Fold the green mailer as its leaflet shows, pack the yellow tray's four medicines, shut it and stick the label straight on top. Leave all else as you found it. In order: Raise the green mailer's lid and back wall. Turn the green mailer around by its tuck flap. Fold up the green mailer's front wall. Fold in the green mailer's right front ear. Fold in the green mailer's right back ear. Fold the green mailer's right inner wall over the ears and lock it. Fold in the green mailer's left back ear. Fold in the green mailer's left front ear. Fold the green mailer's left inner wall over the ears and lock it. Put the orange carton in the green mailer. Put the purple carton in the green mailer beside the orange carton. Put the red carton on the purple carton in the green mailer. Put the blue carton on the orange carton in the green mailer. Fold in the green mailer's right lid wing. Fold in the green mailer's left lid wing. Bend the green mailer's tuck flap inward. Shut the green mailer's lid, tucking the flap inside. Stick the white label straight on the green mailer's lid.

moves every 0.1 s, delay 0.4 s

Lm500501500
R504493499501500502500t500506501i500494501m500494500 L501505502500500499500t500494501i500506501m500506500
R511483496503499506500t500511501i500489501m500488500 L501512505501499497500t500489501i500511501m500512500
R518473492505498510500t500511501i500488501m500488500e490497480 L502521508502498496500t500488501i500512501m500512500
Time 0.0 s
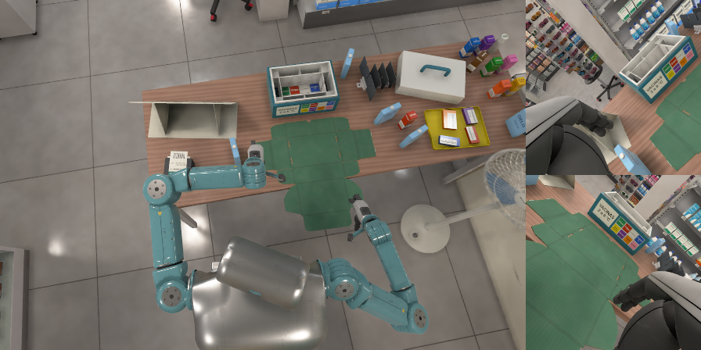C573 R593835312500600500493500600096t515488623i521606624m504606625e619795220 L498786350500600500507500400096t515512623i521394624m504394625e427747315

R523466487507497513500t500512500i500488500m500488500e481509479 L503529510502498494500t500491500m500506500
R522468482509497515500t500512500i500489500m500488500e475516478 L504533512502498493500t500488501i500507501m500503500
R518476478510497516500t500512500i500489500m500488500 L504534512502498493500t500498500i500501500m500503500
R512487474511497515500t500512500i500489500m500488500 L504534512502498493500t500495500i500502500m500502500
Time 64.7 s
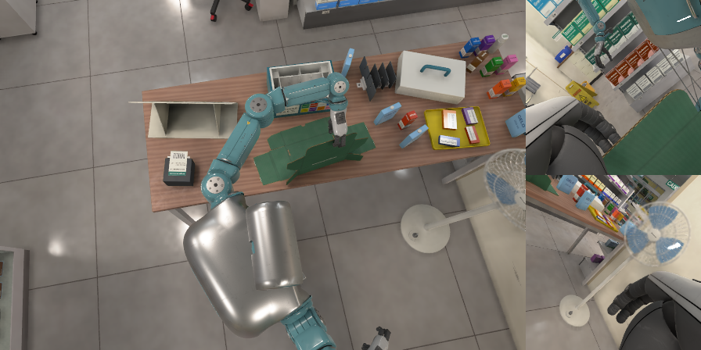C573 R601841198513598512573483567060t515509624i521584625m504584626e564730157 L571802380501600493472507596040t515481624i521426625m504426625e500760387

Lt500497500i500502500m500503500
Lt500494500i500504500m500505500
Lm500505500
Lt500495500i500504500m500505500
Lt500496500i500504500m500505500
Lt500496500i500504500m500505500
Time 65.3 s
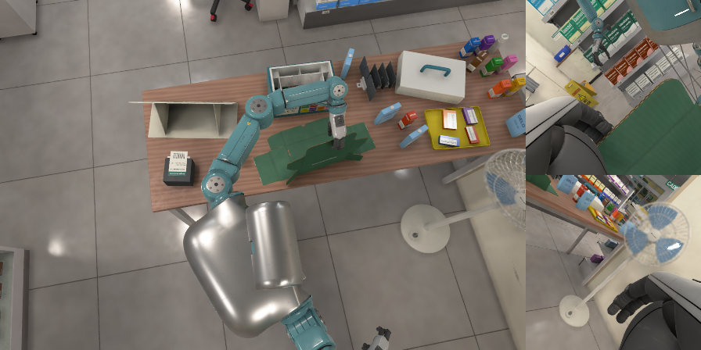C573 R602840198513598512573482567060t515509624i521584625m504584626e564730157 L571806380502600493472507596039t515480624i521426625m504426625e500762387

Lt500496500i500504500m500505500
Lt500496500i500504500m500505500
Lt500496500i500504500m500505500
Lt500496500i500504500m500506500
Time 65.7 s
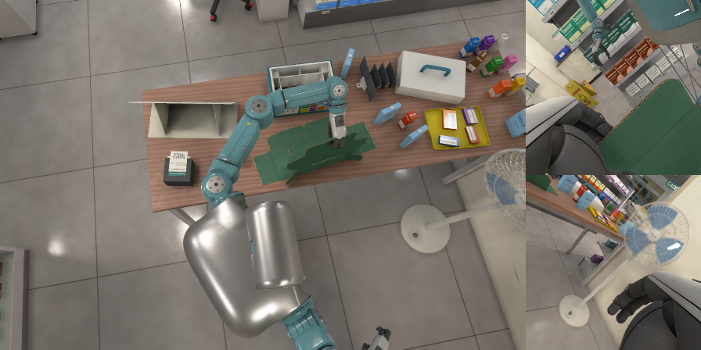C573 R602841198513598512573482567060t515509624i521584625m504584626e564730157 L571806380502600493472507596027t515474624i521432625m504433625e500762387

Lt500496500i500504500m500506500
Lt500496500i500504500m500506499
Lt500496500i500504500m500506499
Lt500495500i500504500m500505500
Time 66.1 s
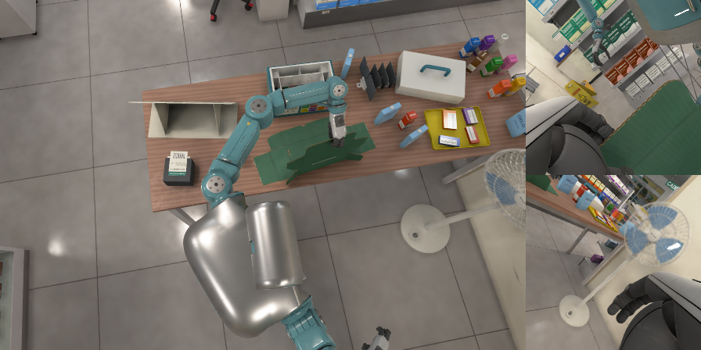C573 R602841198513598512573482567060t515509624i521584625m504584626e564730157 L571806380502600493472507596017t515469624i521437625m504439626e500762387

Lt499495500i500504500
Lt499497500i500505500m499500500
Lt500501499i500505500m500500499
Lt500499499m500502499
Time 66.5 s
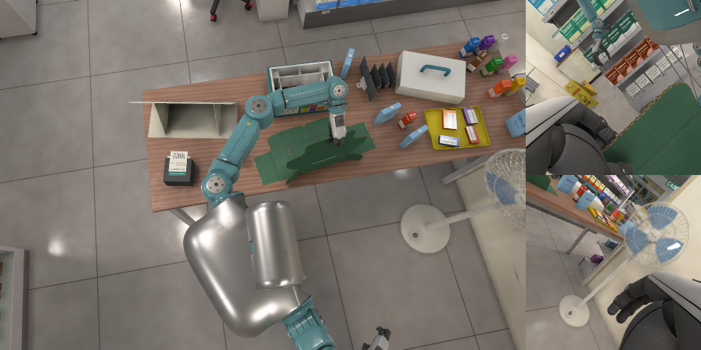C573 R602841198513598512573482567060t515509624i521584625m504584626e564730157 L571806380502600494472507596006t516465624i521441625m504446625e500762387

Lt501488496i499504498m500505498
Lt502477492i499509495m500508497
Lt503472488i499514492m501509495
Lt503474489m501510495
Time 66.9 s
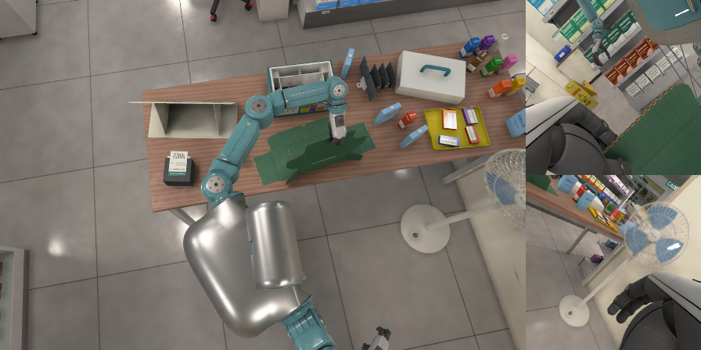C573 R601841198513598512573482567060t515509624i521584625m504584626e564730157 L571806380502600493472507596001t515463625i521446626m504447626e500762387

hold
Li496513494
Li495513494
hold
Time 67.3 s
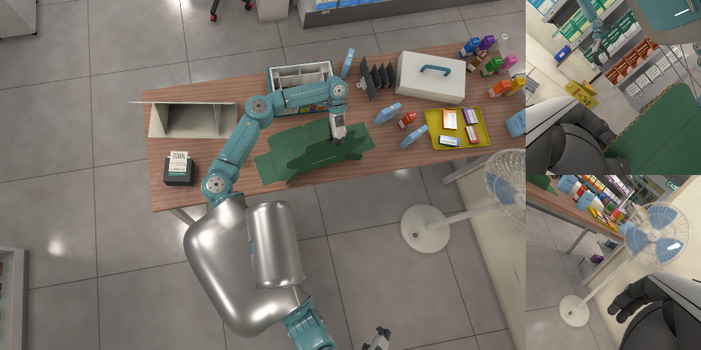C573 R602841198513598512573482567060t515509624i521584625m504584626e564730157 L571806380502600493472507596000t515460624i522447625m504448626e500762387

hold
hold
Lm501511494
hold
